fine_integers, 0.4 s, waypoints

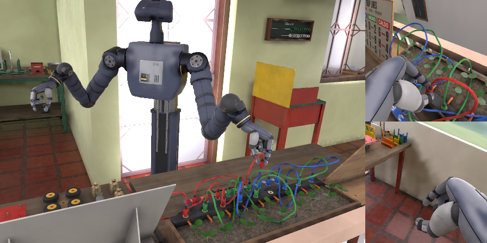R 419 -413 214, 36 16 -92, 74 -65 17, 15, tips 15 25 124, 15 68 126, 6 43 74, -10 40 66, -21 39 59. L 537 575 189, 43 14 -89, 25 -97 -4, 2, tips 13 -34 124, 16 -58 127, 7 -45 65, -10 -42 57, -21 -41 52. Base. Camera 1451 557 611, -91 -26 -32, -29 96 4
41944,-41326,21420,27770,13123,6284,1535,1527,2545,12430,1536,6833,12566,642,4326,7398,-1009,4046,6571,-2106,3942,5912,53662,57489,18888,-29472,-3540,-6935,202,1267,-3446,12418,1556,-5813,12682,686,-4481,6460,-972,-4245,5701,-2128,-4145,5199,0,0,0

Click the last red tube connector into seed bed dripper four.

41934,-41344,21406,27769,13124,6290,1493,1488,2537,12404,1529,6801,12564,638,4341,7412,-977,4077,6503,-2075,3946,5924,53324,58391,14181,-27210,-6559,-10072,0,1517,-4403,12135,1692,-4799,12387,686,-4480,6420,-1000,-4273,5637,-2147,-4164,5199,-3,2,2
